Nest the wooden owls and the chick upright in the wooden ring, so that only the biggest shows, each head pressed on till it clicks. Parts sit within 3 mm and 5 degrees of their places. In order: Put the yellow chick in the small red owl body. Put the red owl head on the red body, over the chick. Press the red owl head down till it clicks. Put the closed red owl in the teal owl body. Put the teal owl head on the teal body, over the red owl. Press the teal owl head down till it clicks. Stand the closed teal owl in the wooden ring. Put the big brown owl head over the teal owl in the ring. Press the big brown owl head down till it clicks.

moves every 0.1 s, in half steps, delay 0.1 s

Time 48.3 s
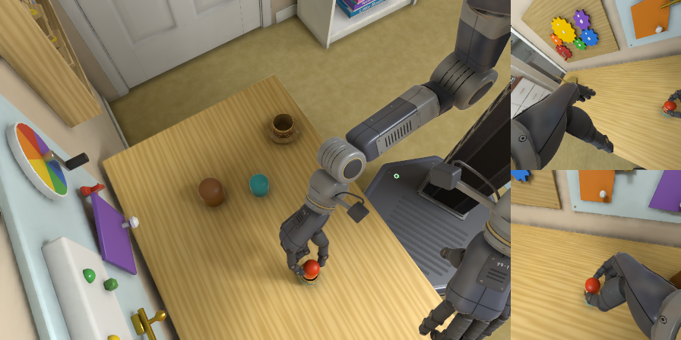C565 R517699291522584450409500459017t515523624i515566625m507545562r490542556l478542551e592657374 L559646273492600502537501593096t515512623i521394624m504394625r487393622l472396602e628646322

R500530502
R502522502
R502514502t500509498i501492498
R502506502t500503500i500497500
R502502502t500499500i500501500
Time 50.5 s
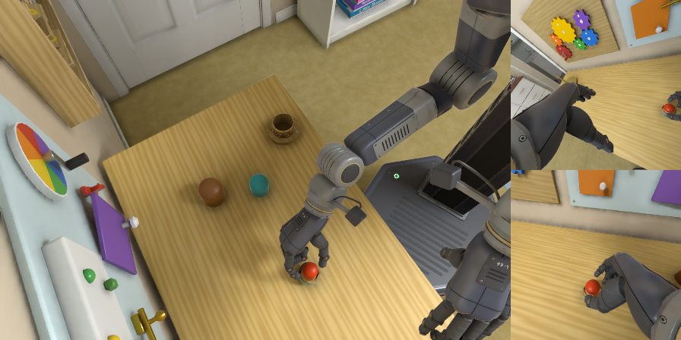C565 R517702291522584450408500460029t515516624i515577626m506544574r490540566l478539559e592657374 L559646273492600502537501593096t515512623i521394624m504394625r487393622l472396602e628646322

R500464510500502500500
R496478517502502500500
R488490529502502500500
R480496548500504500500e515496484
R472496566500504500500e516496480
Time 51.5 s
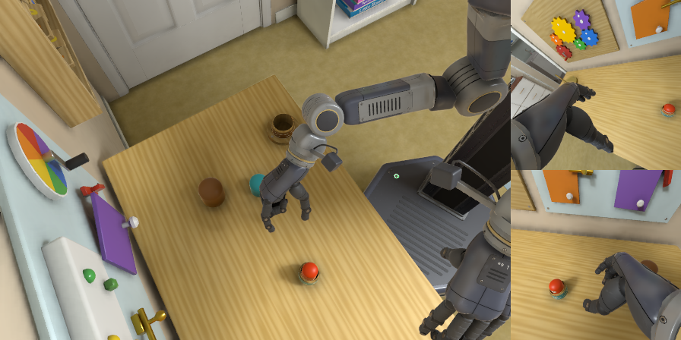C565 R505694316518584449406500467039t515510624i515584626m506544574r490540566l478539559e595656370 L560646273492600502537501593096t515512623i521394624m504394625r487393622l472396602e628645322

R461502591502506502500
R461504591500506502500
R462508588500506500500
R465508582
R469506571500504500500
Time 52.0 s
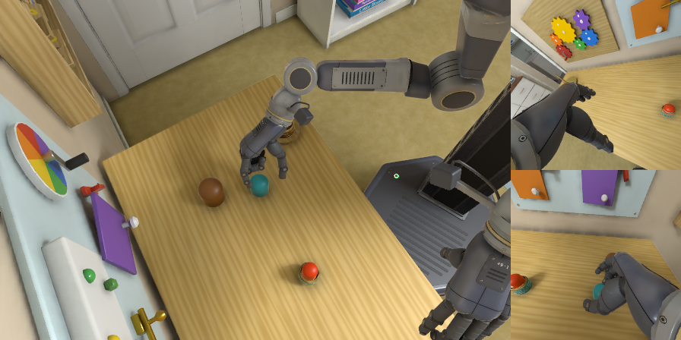C565 R493695341515584448404500473039t515510624i515584626m506544574r490540566l478539559e587657374 L559646273492600502537501593096t515512623i521394624m504394625r487393622l472396602e628645322

R477504554500504500500
R487502534
R494500518502502502500
R500500508
hold
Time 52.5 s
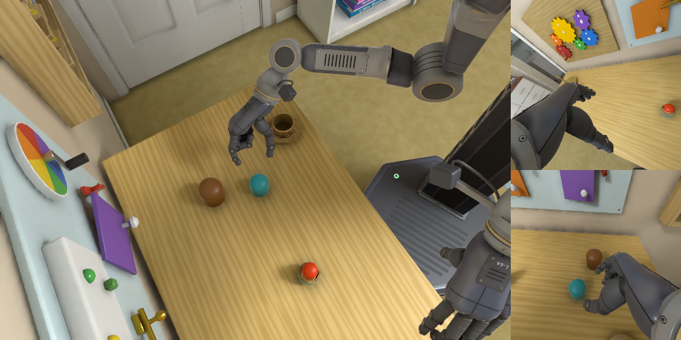C565 R487697354514585448403500475039t515510624i515584626m506544574r490540566l478539559e581657379 L559646273492600502537501593096t515512623i521394624m504394625r487393622l472396602e628645322

hold
hold
R503502495
R506508488
R508518480
R508526474498500500500
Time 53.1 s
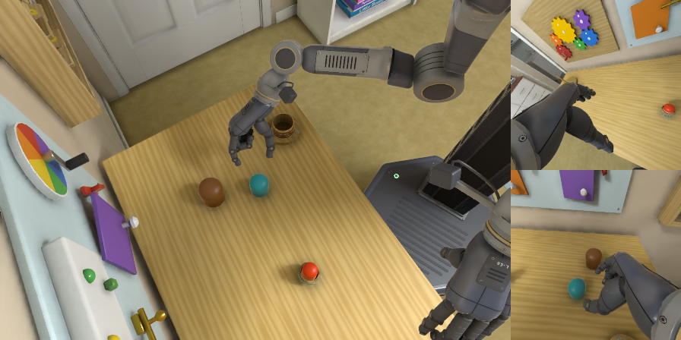C565 R487698353513585449403500475039t515510624i515584626m506544574r490540566l478539559e582657378 L559646273492600502537501593096t515512623i521394624m504394625r487393622l472396602e628645322

R510530471
R508530472
R506528474
R507524478t500505500i500496500
R507518484t500506500
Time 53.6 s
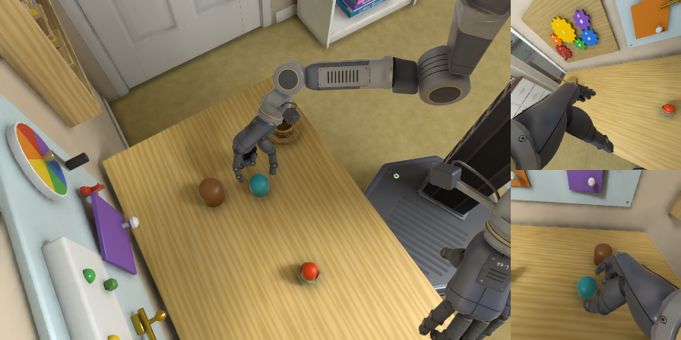C565 R489706345513584448403500475039t515510624i515584626m506544574r490540566l478539559e584658377 L559646273492600502536501593096t515512623i521394624m504394625r487393622l472396602e628645322

R506512490i500495500
R503506495t500504500i500495500
R503502497t500503500i500495500
Rt500503500i500494500
Rt500504500i500494500
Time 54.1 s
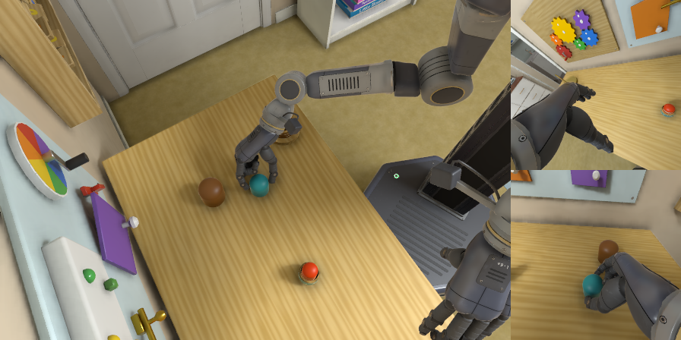C565 R489710343513584448403500475029t514516624i515577626m506544574r490540566l478539559e584658376 L559646273492600502537501593096t515512623i521394624m504394625r487393622l472396602e628645322

Rt501500500i500498500
Rt501505499i501495499m500500499r500500499
Rt501510499i501491498m500500497r500500497l501500497
Rt500512498i501489498
R502496502i501490498m500500497r500500497
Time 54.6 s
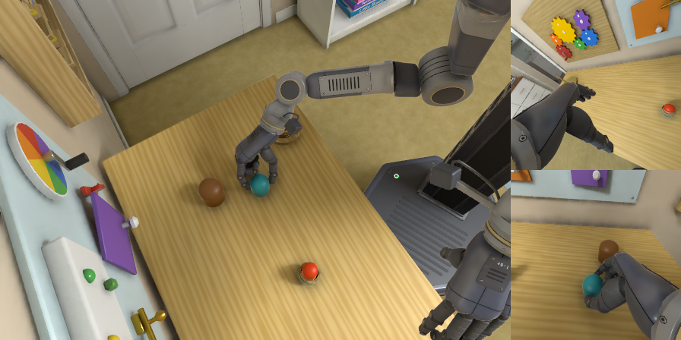C565 R490710343513584448403500475026t515517624i515574625m506544573r490540565l479539558e584658376 L559646273492600502537501593096t515512623i521394624m504394625r487393622l472396602e628645322

R502486502i501490498m500500497r500500497l500500498
R502474500t501510499m500500497l500500498
R502458500t501509499m500500497r500500497l500501498
R502442500m500500497r500500497l501501498
R503436497i501491499m500500497l500501498
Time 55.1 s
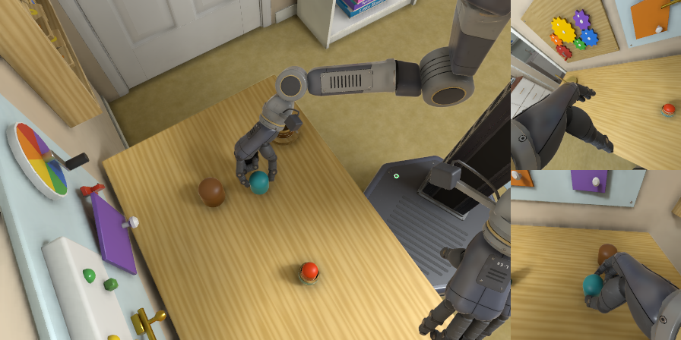C565 R489704343513584448403500475026t515518624i515574625m506544568r490540560l479540554e585658376 L559646273492600502537501593096t515512623i521394624m504394625r487393622l472396602e628645322

R505440495m500500497r500501498l500501498
R508458492m500500497
R511476487m500501498r499501499l500501498
R521488473
R531494456r499501499
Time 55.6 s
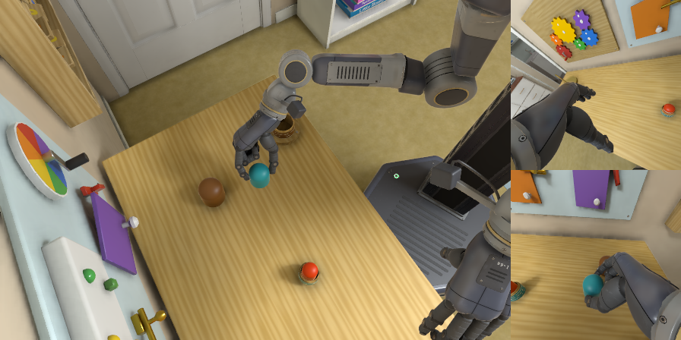C565 R491692341513584448403500475026t515518624i515574625m506544563r490541557l479541552e586657375 L559646273492600502537501593096t515512623i521394624m504394625r487393622l472396602e628645322

R545496435500500500500
R554496420
R558498413r500501499
R556500414
R552500423
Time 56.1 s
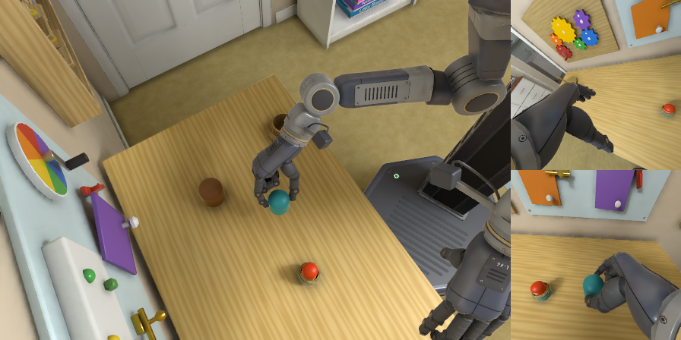C565 R503691323513584448403500475026t515518624i515574625m506545563r490542556l478542551e597656370 L560646273492600502536501593096t515512623i521394624m504394625r487393622l472396602e628645322

R545500435
R533500454
R521500473
R510500488
hold
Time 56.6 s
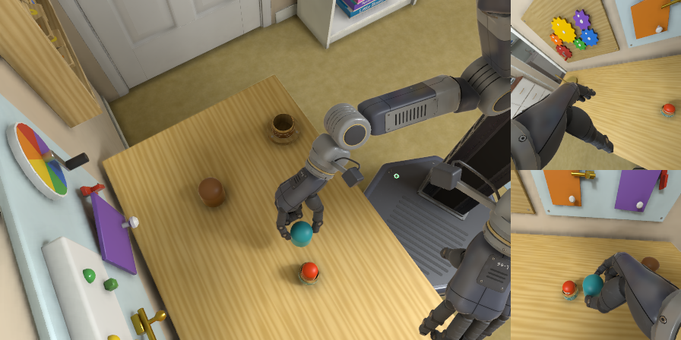C565 R513691307513584448403500476026t515518624i515574625m506545563r490543556l478542551e604654369 L560646273492600502537501593096t515512623i521394624m504394625r487393622l472396602e628645322

hold
hold
hold
R503498495
R506498488
R509500475
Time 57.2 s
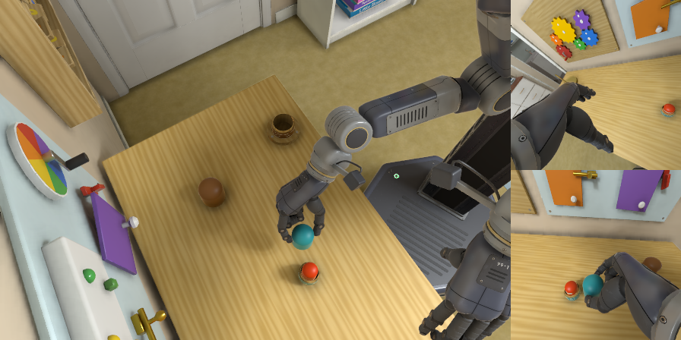C565 R513692306513584448403500475026t515518624i515574625m506545563r490543556l478542551e604654369 L559646273492600502537501593096t515512623i521394624m504394625r487393622l472396602e628645322

R512500464
R513498456
R514498454500502500500
R512502460
R509508469
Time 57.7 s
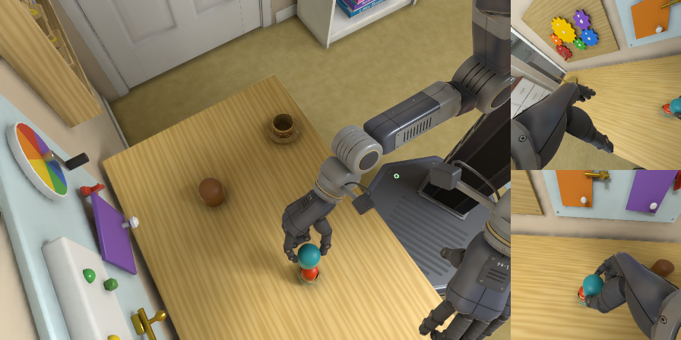C565 R516692295513584448403500476026t515518624i515574625m506545563r490543556l478542551e601655371 L559646273492600502536501593096t515512623i521394624m504394625r487393622l472396602e628645322

R506516480
R506524490
R503528497
R502528500
R502520502
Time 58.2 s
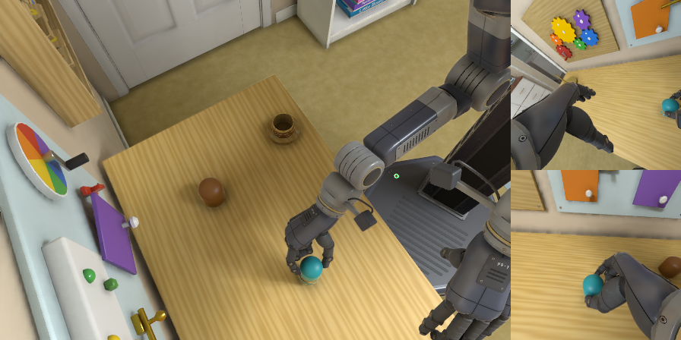C565 R517698291513584448403500476026t515518624i515574625m506545563r490543556l478542551e598656372 L560646273492600502537501593096t515512623i521394624m504394625r487393622l472396602e628645322

R502512502t501507499i500494499
R502506502t500502500i500498500
R502502502t500499500i500501500
Rt500498500i501502500
Rt500497500i500503500
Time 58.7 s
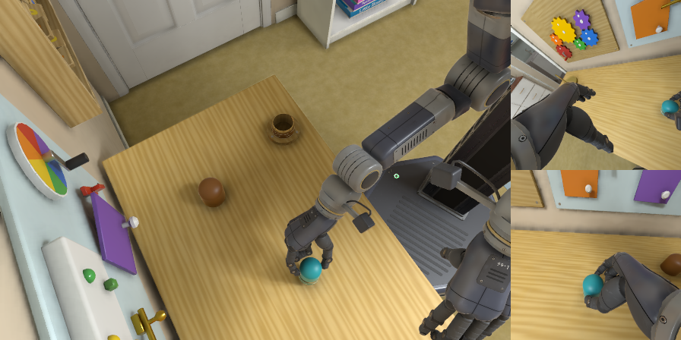C565 R517701291513584448403500476028t515517624i515575626m506545563r490543556l478542551e598656372 L560646273492600502537501593096t515512623i521394624m504394625r487393622l472396602e628645322

Rt500496500i500504500
Rt500493500i500508500m500499505r500500503l500499504
Rt500495500m500498507r500499504l500499503
Ri500504500m500498508r500498507l501498506
Rm500500506r500499504l500500503
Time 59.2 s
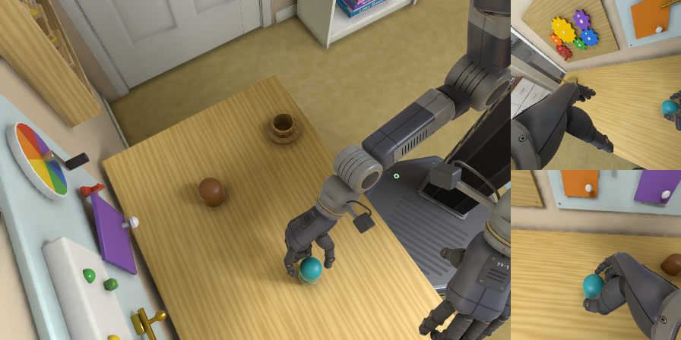C565 R517701291513584448403500476038t515510624i515584626m506543568r490542559l478541554e598656372 L560646273492600502537501593096t515512623i521394624m504394625r487393622l472396602e628645322

R502494500501500504500m500501504r500501504l500500503
R504488499501500506500r500500502l500500502
R507482494500500510500r500500502
R512480489501500514500m500500501
R516484480500500518500r500499501l501500501e531492483
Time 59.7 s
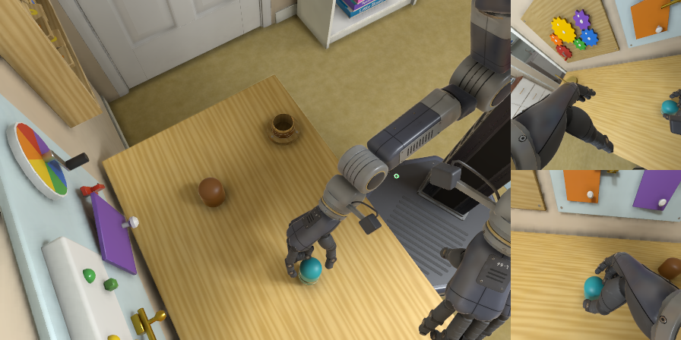C565 R518698290508585448403495476039t515509624i515584626m506544574r490541564l478540558e600655372 L559646273492600502537501593096t515512623i521394624m504394625r487393622l472396602e628645322

R519490473501500522500r500499501e536488478
R522496468501500522500e537486471
R523500466500500520500r500500501l500499501e536482467
R517504474499500515500e526486472
R511508483500500508500e514490480
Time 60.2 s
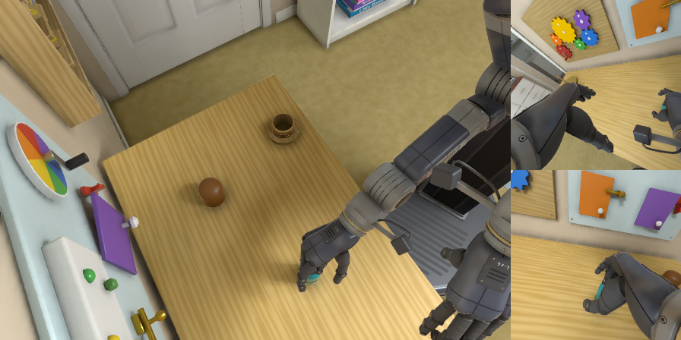C565 R522697282492586449406477476039t515509624i515584626m506544574r490540566l479539559e610652365 L560646273492600502536501593096t515512623i521394624m504394625r487393622l472396602e628646322

R505514495e506496490
R504518499500500502500e499500496
R502520502
R505520503502500498500
R507530505503500493500
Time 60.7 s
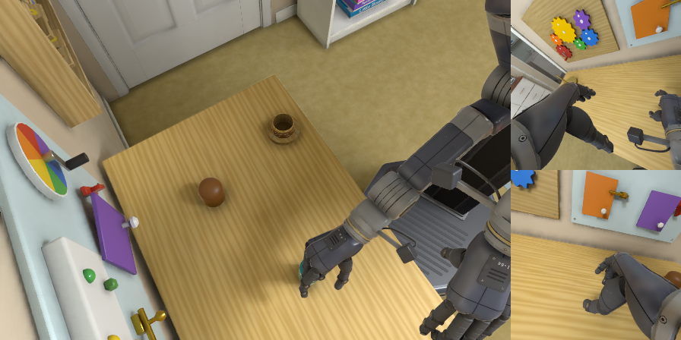C565 R523700281489586449407474476039t515509624i515584626m506544574r490541566l478539560e612651363 L560646273492600502537501593096t515512623i521394624m504394625r487393622l472396602e628646322

R509538502503500493500
R509542504502502491500r500499501
R510546506
R509548504
Rr501498501
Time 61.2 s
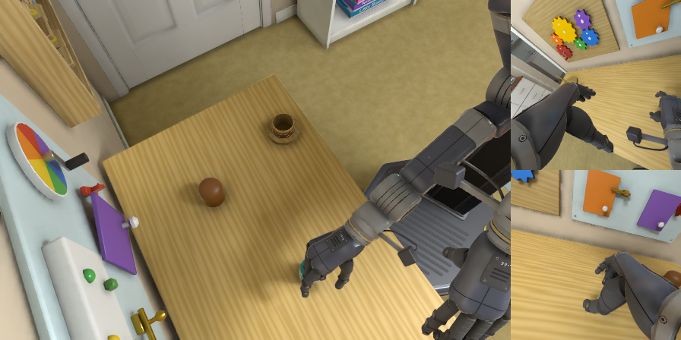C565 R523702281488587452407473475039t515509624i515584626m506544574r489541565l478539560e612650360 L560646273492600502536501593096t515512623i521394624m504394625r487393622l472396602e628645322

R509546504
hold
R509544502r502497501
R507536503
R505526503492500490500
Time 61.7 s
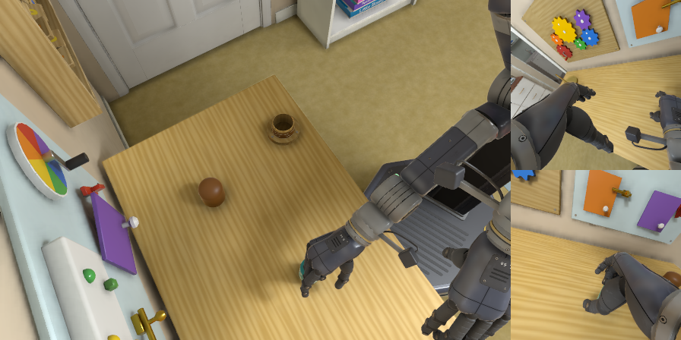C565 R523702281488588453407473475039t515509624i515584626m506544574r490541565l478539560e613650360 L560646273492600502536501593096t515512623i521394624m504394625r487393622l472396602e628646322

R502514502490500494500r502497501
R500500500491502496500
R498490500490502494500
R498478502492502492500r500499501
R497466507495500489500r499501500
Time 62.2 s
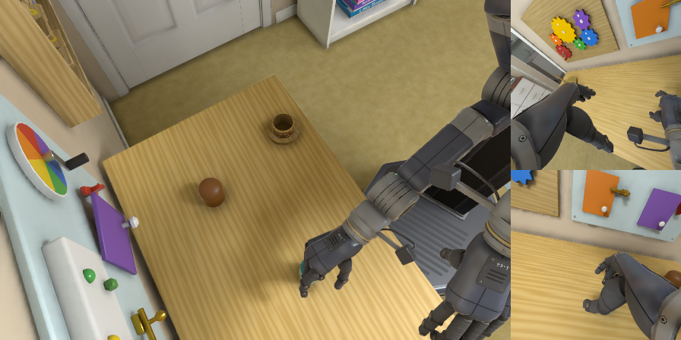C565 R522701281490586450406475476039t515509624i515584626m506544574r492538567l479539560e612651362 L559646273492600502537501593096t515512623i521394624m504394625r487393622l472396602e627646322

R497464513496500484500r499502499
R490474527498500482500r499502499
R484486538500498480500
R478494550500498480500
R475498555498500480500
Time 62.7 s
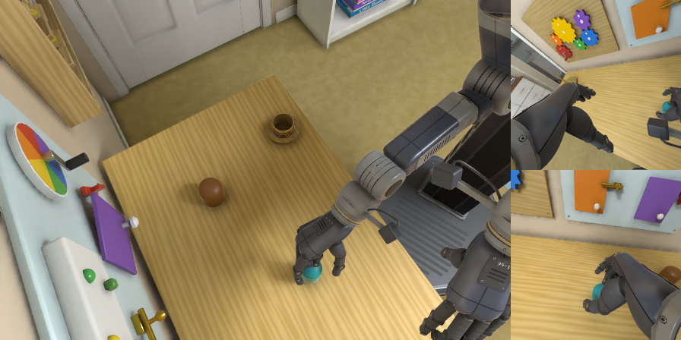C565 R520694287504586449404490475039t515509624i515584626m506544574r490540566l479539560e605654368 L560646273492600502537501593096t515512623i521394624m504394625r487393622l472396602e628646322

R483498545499500486500
R492498528500498492500
R497500513501500496500
hold
R502500502500500500500
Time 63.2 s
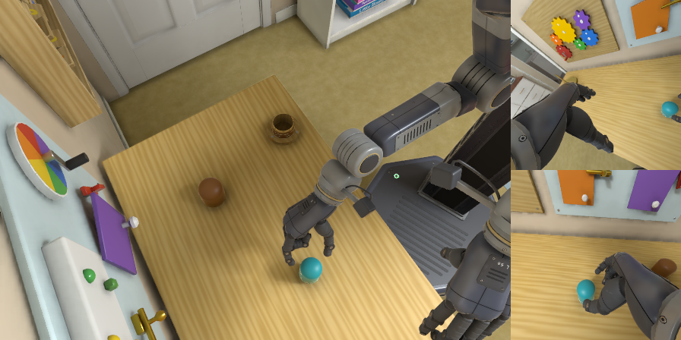C565 R516694296513585449403500475039t515509624i515584626m506544574r490540566l479539560e601655371 L560646273492600502536501593096t515512623i521394624m504394625r487393622l472396602e628646322

hold
hold
R503506497
R505516493
R506526488
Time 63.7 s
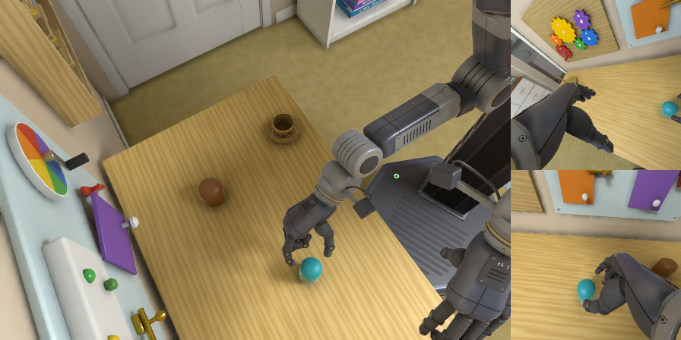C565 R517695295513585448403500475039t515509624i515584626m506544574r490540566l479539560e601655371 L560646273492600502537501593096t515512623i521394624m504394625r487393622l472396602e628646322

R507532486t501504500i500496500
R505528487t501505500
R504518491t500505500i500495500
R503510495t500504500i500495500
R503504497t500503500i500495500
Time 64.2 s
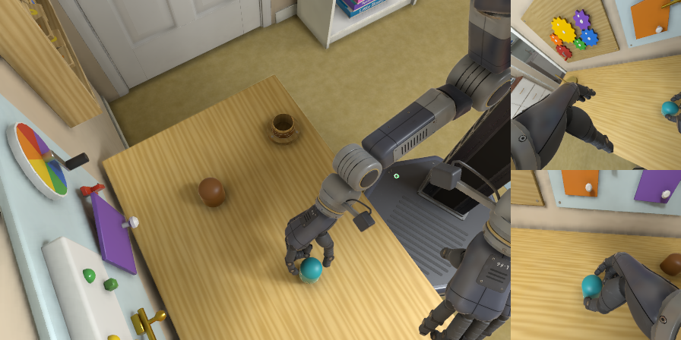C565 R517702292513585448403500475032t515514624i515579626m506544574r490540566l479539560e599656372 L559646273492600502537501593096t515512623i521394624m504394625r487393622l472396602e628646322

Rt500503500i500495500
Rt500504500i500494500
Rt500504500i500498500
Rt500502500i500497500
Rt500507499i500493498m500500498r500501498l500500498
Rt500511498i501488497m500500497r500500497l501500497
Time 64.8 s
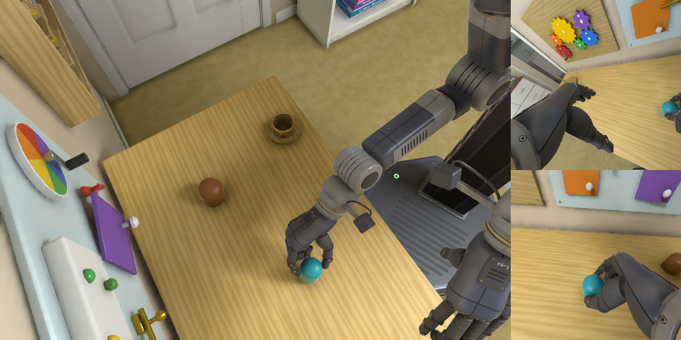C565 R518702292513585448403500475027t515517625i515575626m506544574r490540566l479539560e599656372 L560646273492600502537501593096t515512623i521394624m504394625r487393622l472396602e628646322

R502496502m500500497r500500497
R502488502t501512498i502488498m500500497r500500497l501501497
R502474502500502498500i501489498m500500497r500500497
R502456502500504498500m500500497r500500497l500500498
R501442506500504500500m500500497r500500497l500500498e510498492
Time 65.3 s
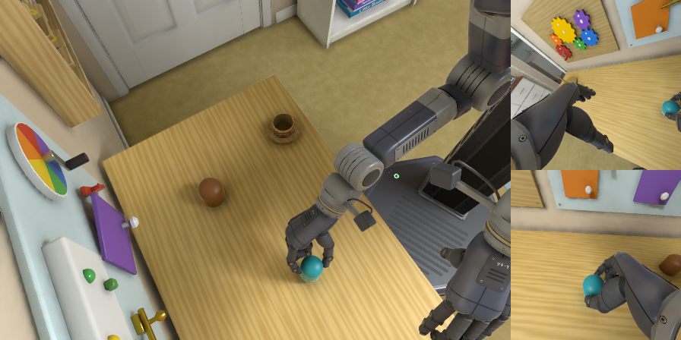C565 R518699292513585448403501476026t515518624i515573625m506544569r490540561l479540555e599656372 L559646273492600502537501593096t515512623i521394624m504394625r487393622l472396602e628646322

R503440512500504500500
R500446518500504500500m500500497r500501497l500501498
R499464531498506500500
R499482543500506500500m500500497l500501498
R498492562500506500500m500501498r499501499
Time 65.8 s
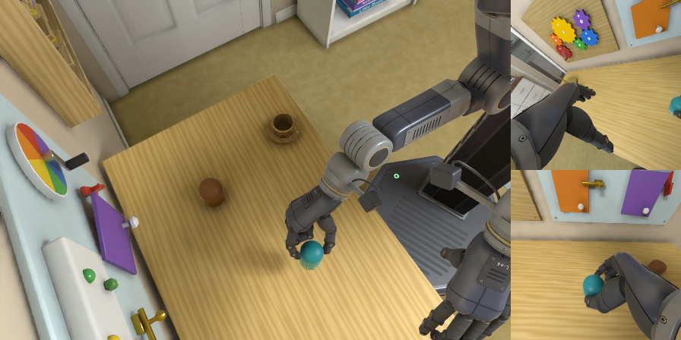C565 R517686297510584447402501481026t515518624i515573625m506544565r491541557l479540552e603655370 L559646273492600502537501593096t515512623i521394624m504394625r487393622l472396602e628646322

R495496579500506500500
R494496594500506500500
R492494602500508500500m500501499r500502499l500501499
R493496606500510500500
R493498606500510500500e512492479
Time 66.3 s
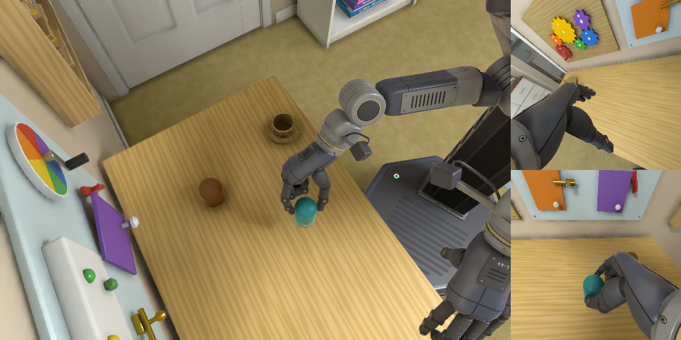C565 R514685321507584446401500488026t515518624i515573625m506545563r490542556l478541551e613651366 L560646273492600502537501593096t515512623i521394624m504394625r487393622l472396602e628646322

R493498606500510500500e500496480
R493498606502510500500e489502486
R493498606502510500500e481508490
R493500606500510500500e472512492
R493502606500510500500
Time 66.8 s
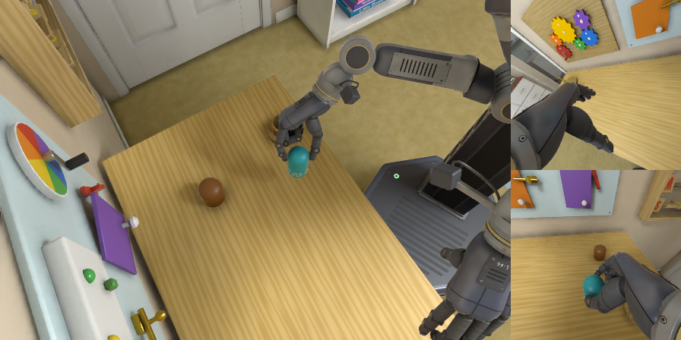C565 R511684350501584446400500498027t515518624i515573625m506545563r490543556l478542550e612650361 L560646273492600502537501593096t515512623i521394624m504394625r487393622l472396602e628646322

R493502606500508500500
R491502607500506500500
R493504604500506500500
R493508604502506500500
R494508602502506500500
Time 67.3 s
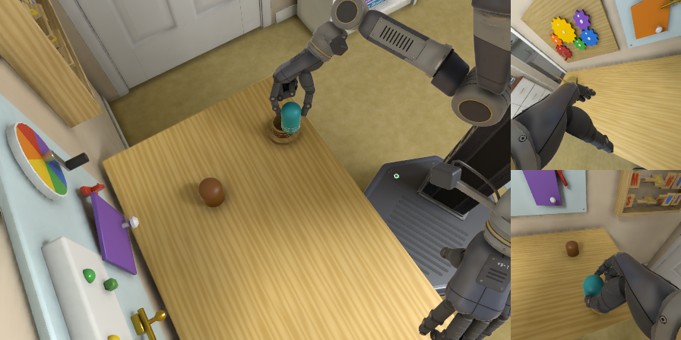C565 R508686379497584446400500505027t515518624i515573625m506545563r490543556l478542550e599655363 L559646273492600502537501593096t515512623i521394624m504394625r487393622l472396602e628646322

R494508594500506500500
R495508579500506500500
R498506554
R501504533
R502502516
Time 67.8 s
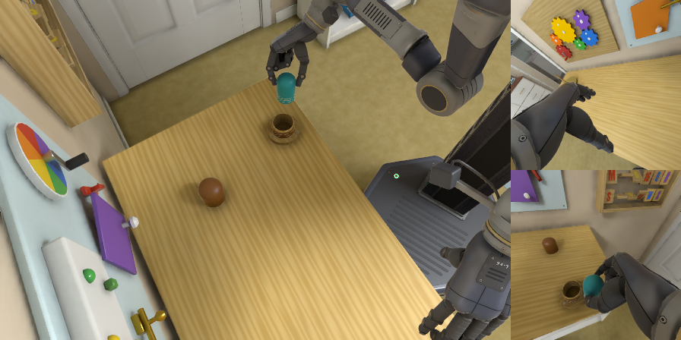C565 R506688400495584446400500509027t515518624i515573625m506545563r490543556l478542550e585658370 L559646273492600502537501593096t515512623i521394624m504394625r487393622l472396602e628646322

hold
R502498500500502500500
hold
Rt500512498
hold
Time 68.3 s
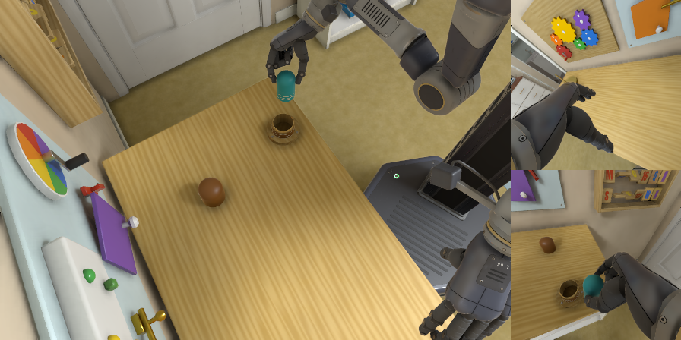C565 R506688401495584446401501510027t515518624i515573625m506545563r490543556l478542550e584658371 L559646273492600502536501593096t515512623i521394624m504394625r487393622l472396602e628646322

R502498500
R503498493
R501498485
R500498471
R499498457
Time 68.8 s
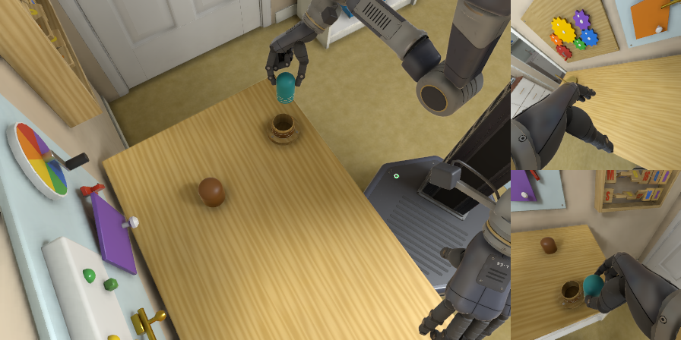C565 R506688399495584446401500510027t514518624i515573625m506545563r490543556l478542550e585658371 L559646273492600502537501593096t515512623i521394624m504394625r487393622l472396602e628646322

R497496449
R497496449500500502500
R498500453
R499504459
R500514473
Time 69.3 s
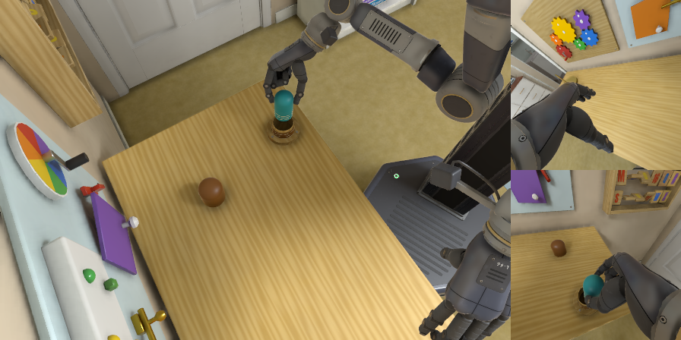C565 R505688386495584447401500510027t514518624i515573625m506545563r490543556l478542550e593657367 L559646273492600502536501593096t515512623i521394624m504394625r487393622l472396602e628646322

R500524484
R501530494
R502534500
R502534502
R502530502
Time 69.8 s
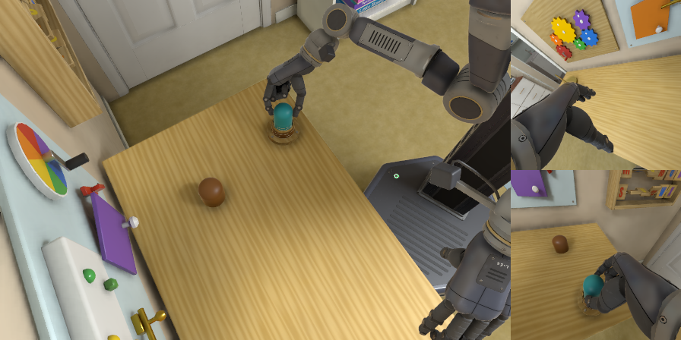C565 R504696383495584447401500510027t514518624i515573625m506545563r490543556l478542550e596656366 L559646273492600502537501593096t515512623i521394624m504394625r487393622l472396602e628646322

R502522502
R504514499t500509499i501491499
R502506500t500503500i500497500
R502502500t500499500i500501500
Rt500498500i500502500
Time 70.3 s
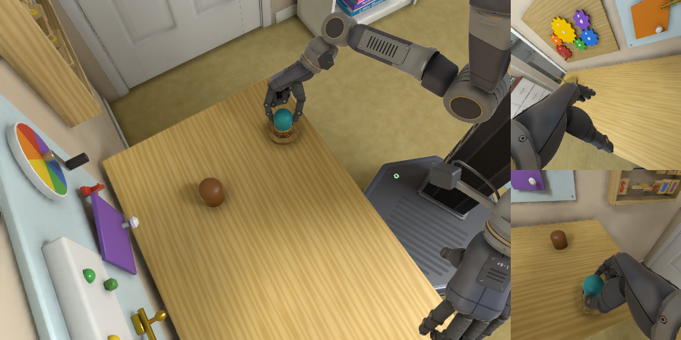C565 R504701382494584447401500510028t514517624i514574625m506545563r490543556l478542550e596656366 L559646273492600502537501593096t515512623i521394624m504394625r487393622l472396602e628646322

Rt500497500i500503500
Rt500496500i500504500
Ri500505500m500499505r500498504l500498504
Rt501498500m500498507r500499503l500499503
Rt501499500m500498507r500498507l501498506
R502496502i501501500m500500506r500500504l501499503
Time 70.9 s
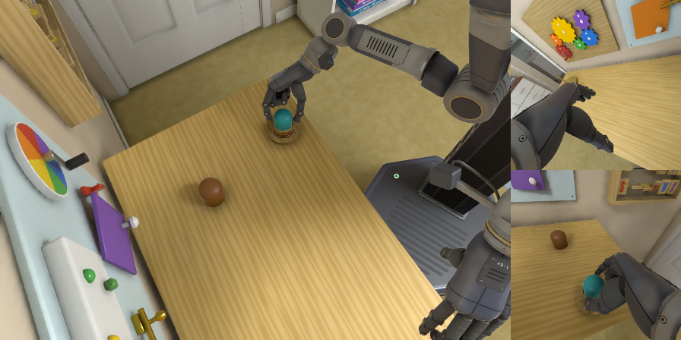C565 R504701382494584447401500510035t514513624i514580625m506544567r490542559l478540553e596656366 L559646273492600502537501593096t515512623i521394624m504394625r487393622l472396602e628646322

R502486502m500500505r500500504l500500502
R502474502t500496500i500505500r500500502l500500502
R502458500t500491500i500510500r500500502
R499448496r500500502
R495460495t500494500i500505500r500500502l500500502
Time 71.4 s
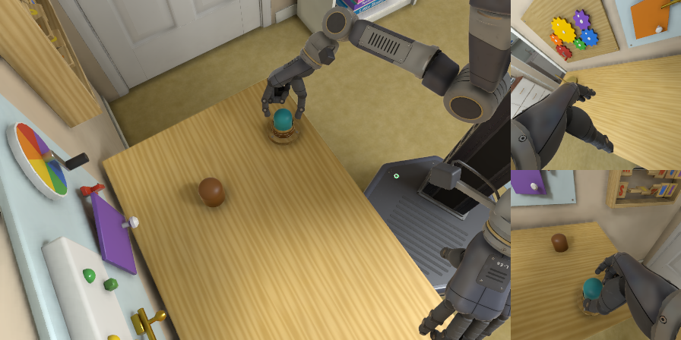C565 R504696383494584447401500510041t515509624i515586625m506543574r490541564l478539558e596656366 L559646273492600502537501593096t515512623i521394624m504394625r487393622l472396602e628646322

R490476490r500499501
R477490481r500499501l501500501
R462496468
R442500454
R430502444
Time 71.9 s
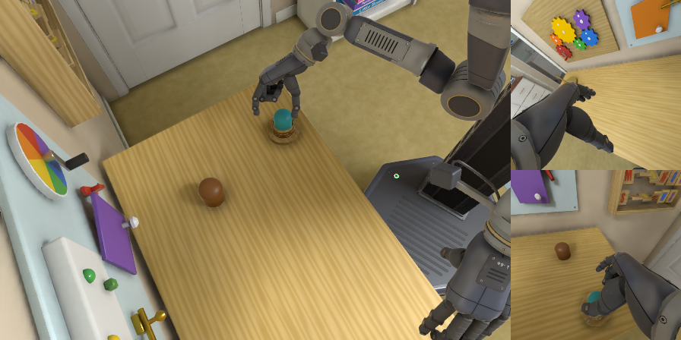C565 R499690378495584447401500510049t515503624i515591625m506543574r490540566l479539559e595656368 L559646273492600502537501593096t515512623i521394624m504394625r487393622l472396602e628646322

R422504438
R420506436
R420508436
R424510437
R432510444
